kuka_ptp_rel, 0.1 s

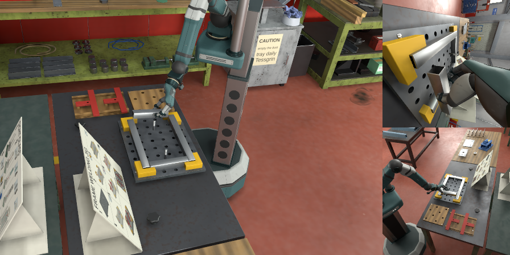R joints -78 46 108 -29 -61, 213 616 103, 62 37 -70, -54 84 -4, 24, tips 15 28 124, 23 68 125, 6 67 125. Torso joints 696. Base. Camera -208 2053 1196, 13 -78 -61, -96 -24 10

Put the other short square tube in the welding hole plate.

PTP_REL {A1 0.00, A2 0.13, A3 0.20, A4 -0.33, A5 0.00}
GRIP(9.6)
